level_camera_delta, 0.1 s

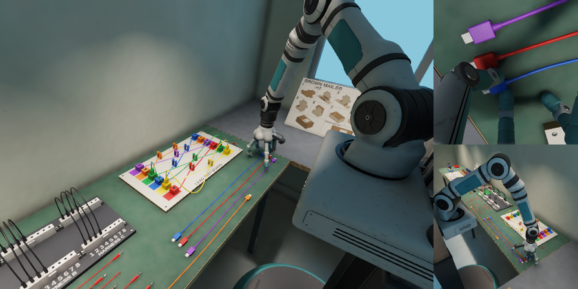R 257 590 872, 3 100 -3, -94 3 34, 40, tips 0 -17 146, 112 -37 129, 31 45 147, -6 10 147, -74 -24 147. Base. Camera 1367, 4 54 84, 100 -7 0

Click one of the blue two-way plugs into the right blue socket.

R501501501500500499485t500505497i500500500m496498501r503493496l499499500
